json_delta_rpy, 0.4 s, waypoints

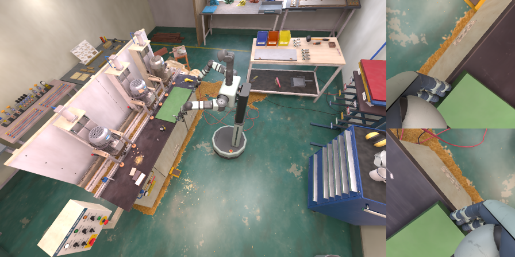R 640 -261 60, 95 0 -31, -31 1 -95, 81, tips 13 -10 103, 17 88 105, 3 90 105, -10 90 102. L 640 259 56, 95 2 -32, 32 -1 95, 81, tips 13 11 103, 18 -88 105, 3 -90 105, -11 -90 102. Base. Camera -196 1129 1515, 32 -45 -83, -92 -37 -15

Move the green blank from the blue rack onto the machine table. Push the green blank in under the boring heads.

{"right": {"position": {"x": 49.2, "y": -3.0, "z": -0.2}, "rotation": {"roll": -0.1, "pitch": -0.2, "yaw": 0.0}, "thumb": {"thumb_x": 0.0, "thumb_y": 0.6, "thumb_z": 0.2}, "index": {"index_x": 0.2, "index_y": 2.4, "index_z": -1.1}, "middle": {"middle_x": 0.2, "middle_y": -1.1, "middle_z": 0.3}, "ring": {"ring_x": 0.1, "ring_y": 0.0, "ring_z": 0.0}}, "left": {"position": {"x": 50.9, "y": -2.6, "z": 0.2}, "rotation": {"roll": 0.0, "pitch": -0.3, "yaw": 0.0}, "thumb": {"thumb_x": 0.1, "thumb_y": 0.0, "thumb_z": 0.4}, "index": {"index_x": 0.1, "index_y": -2.3, "index_z": -1.1}, "middle": {"middle_x": 0.0, "middle_y": 1.5, "middle_z": 0.3}, "ring": {"ring_x": 0.1, "ring_y": -0.1, "ring_z": 0.0}}, "base": {"forward": 0.0, "left": -0.1, "turn_left": 0.0}}
